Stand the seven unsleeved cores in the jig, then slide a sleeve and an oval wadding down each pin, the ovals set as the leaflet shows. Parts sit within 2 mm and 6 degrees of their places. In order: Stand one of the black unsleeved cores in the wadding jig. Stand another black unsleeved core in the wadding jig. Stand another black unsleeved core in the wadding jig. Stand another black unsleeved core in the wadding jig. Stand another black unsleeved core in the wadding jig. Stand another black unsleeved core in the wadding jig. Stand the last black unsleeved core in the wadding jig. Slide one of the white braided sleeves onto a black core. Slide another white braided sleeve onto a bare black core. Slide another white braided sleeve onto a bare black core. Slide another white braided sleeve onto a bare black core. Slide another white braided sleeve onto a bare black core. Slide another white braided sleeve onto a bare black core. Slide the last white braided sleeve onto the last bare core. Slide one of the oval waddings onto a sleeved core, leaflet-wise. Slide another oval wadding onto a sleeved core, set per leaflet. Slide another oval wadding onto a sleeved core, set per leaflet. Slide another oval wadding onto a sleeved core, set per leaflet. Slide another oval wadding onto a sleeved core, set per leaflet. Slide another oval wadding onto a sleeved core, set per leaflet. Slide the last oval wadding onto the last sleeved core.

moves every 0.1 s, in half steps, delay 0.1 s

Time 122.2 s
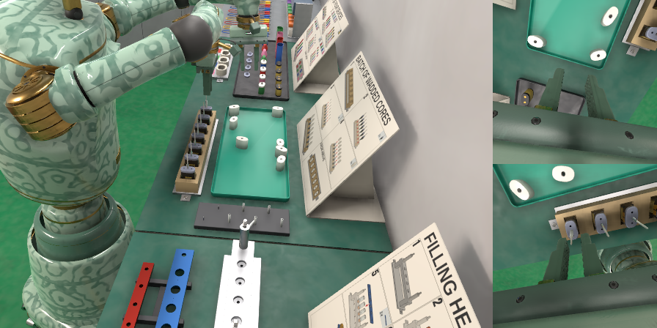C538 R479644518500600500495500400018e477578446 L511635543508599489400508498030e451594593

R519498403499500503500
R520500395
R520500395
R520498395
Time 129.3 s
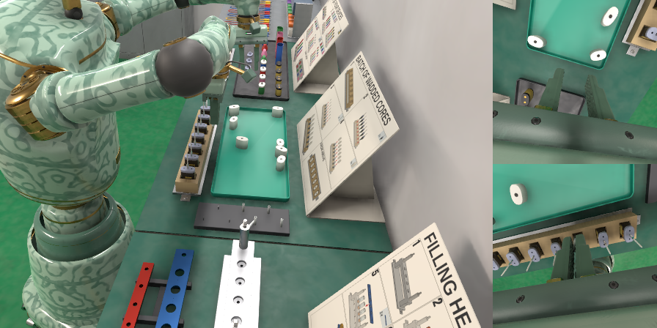C538 R488639471499600499495499400005e481572401 L511635543508599489400508498030e451593593

R475500603
R477500602
R476500598
R479500587
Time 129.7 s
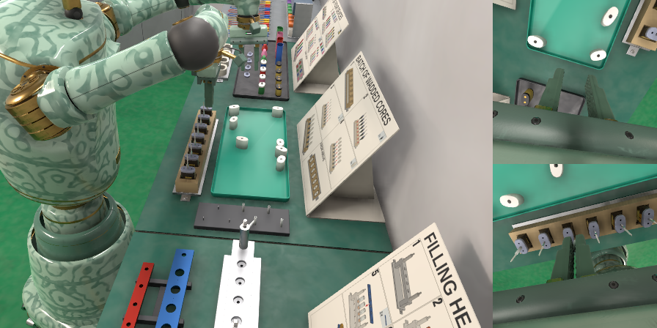C538 R482639493499600499495499400005e481571423 L511635543508599489400508498030e451593593

R485498563
R490498540
R496500518
R498500505
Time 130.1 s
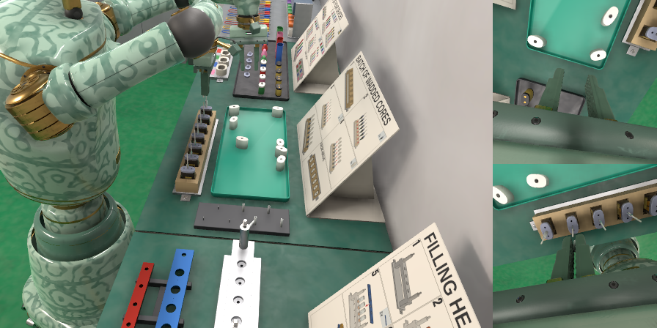C538 R478639508499600499495499400005e479571437 L511635543508599489400508498030e451593593

hold
hold
R501508497
R500516496
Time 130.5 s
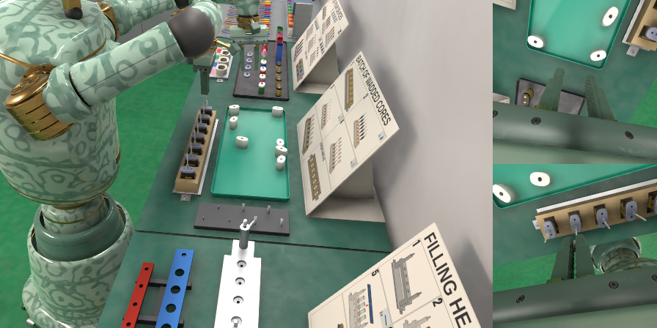C538 R478639509499600500495500400005e479572437 L511635543508599489400508498030e451593593

R498520497
R499522498
R500528500
R500532500e509524500
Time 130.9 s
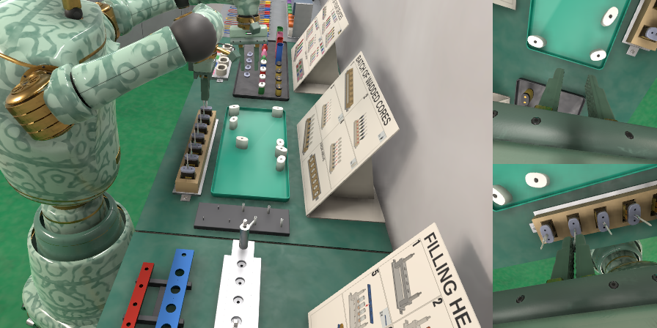C538 R478644508499600500495500400005e480574437 L511635543508599489400508498030e451593593

R497538499e511528499
R499540498
R497532499
R498522501
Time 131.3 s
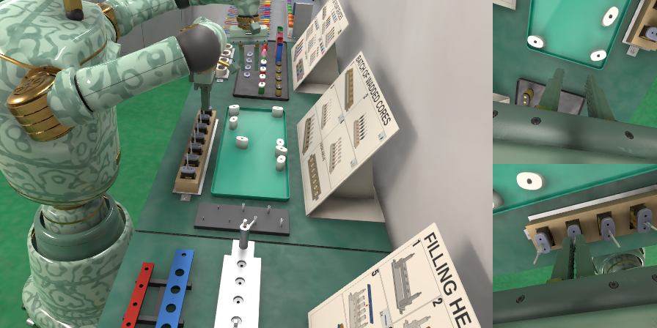C538 R479653508499600499495499400005e482579438 L511635543508599489400508498030e451594593

R499512498
R499504498
hold
hold
R500498500499500498513
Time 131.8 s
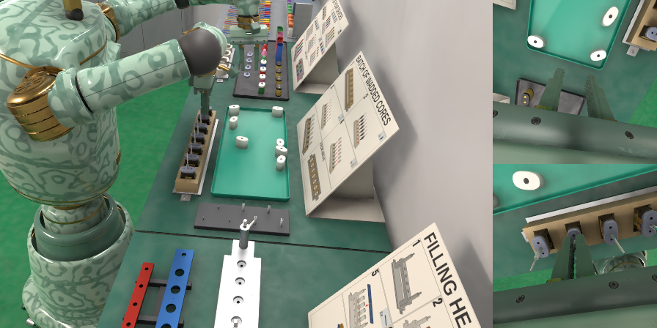C538 R478655508499600500495500400005e482581438 L511635543508599489400508498030e451594593

R500496500
hold
R499494498
R499484498
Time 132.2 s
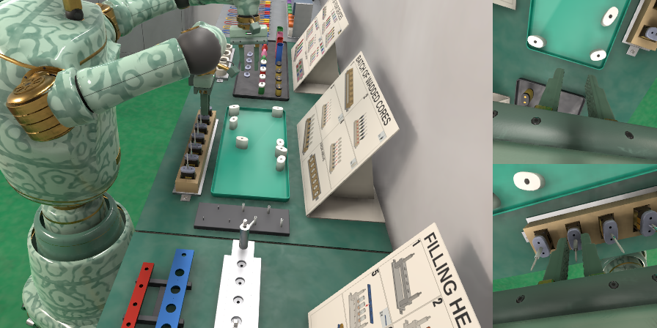C538 R478655508500600499495499400018e482581438 L511635543508599489400508498030e451594593

R500470500
R501452497
R501444490
R509460467
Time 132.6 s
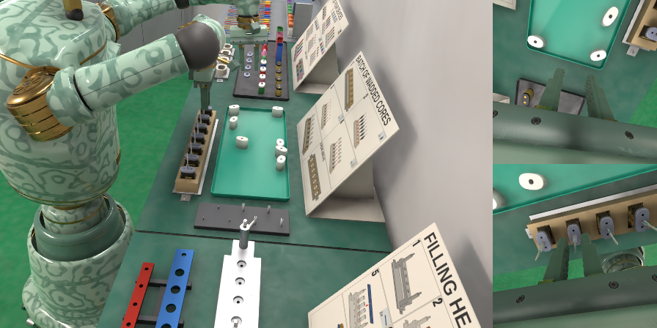C538 R479648508500600499495499400018e481577437 L511635543508599489400508498030e451594593

R520482441
R530494417
R535498403
R536498396
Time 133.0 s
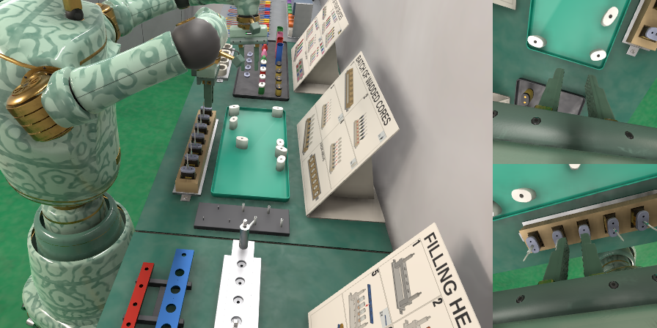C538 R483643496500600500495500400018e482573425 L511635543508599489400508498030e451594593

R536500396
R535500398499500503500
R535500398e490516400
R536500396e485520403
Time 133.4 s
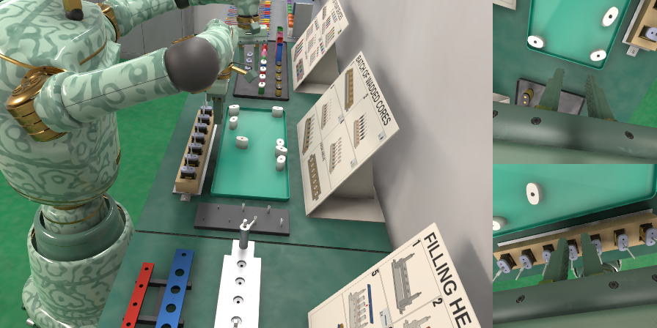C538 R491643474500600500495500400018e483574403 L511635543508599489400508498030e451594593

R536500396
R537500397
R537500397
R537500397
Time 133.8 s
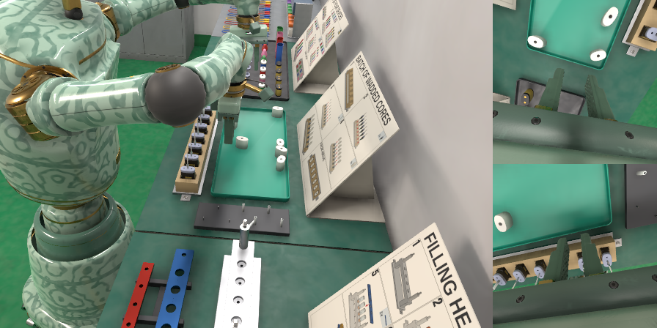C538 R500643451500600500495500400018e478578383 L511635543508599489400508498030e451594593

R535504398
R534518404
R530534415
R522558440
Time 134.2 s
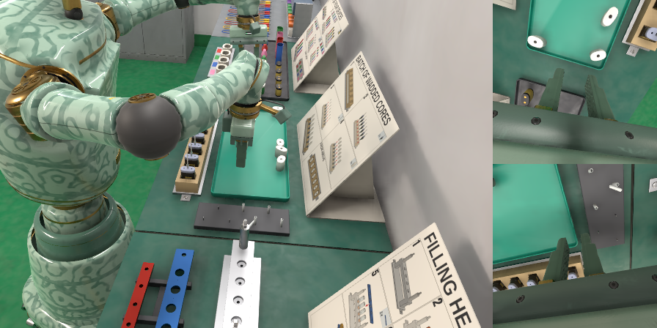C538 R507644430499600500495500400018e471583368 L511635543508599489400508498030e451594593

R510572465
R505562484
R500540496
R500518500
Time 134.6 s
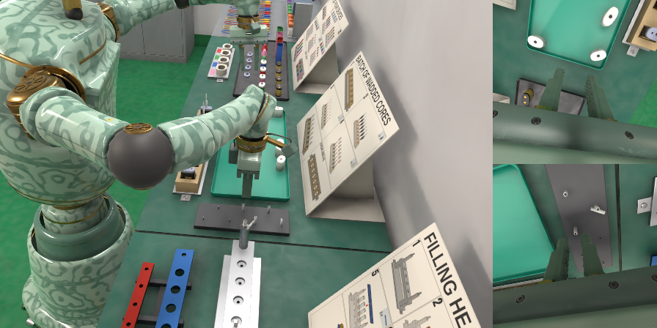C538 R511657421499600500495500400018e469592363 L511635543508599489400508498030e451594593

hold
hold
hold
R497506499
R497516499
